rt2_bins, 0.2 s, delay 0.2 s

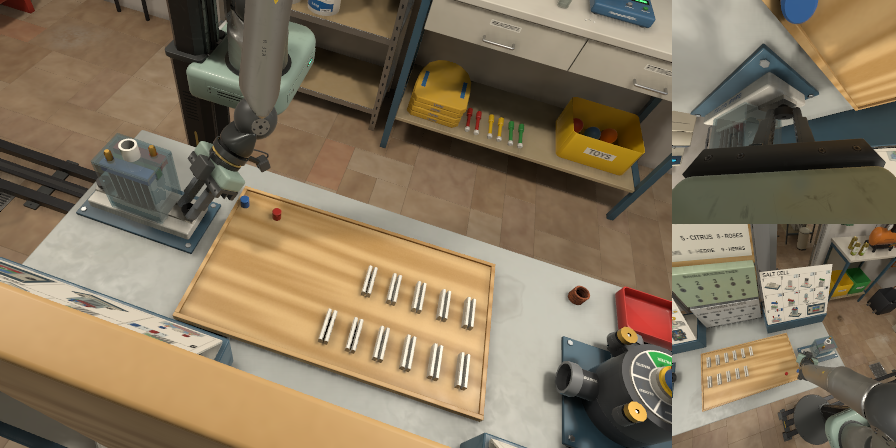R 85 -461 57, -41 -54 -73, 80 -60 0, 25. Base. Camera 421 -898 757, -6 59 -81, 95 28 13

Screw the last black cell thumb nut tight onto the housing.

0 128 128 128 128 127 68 255 128 128 128
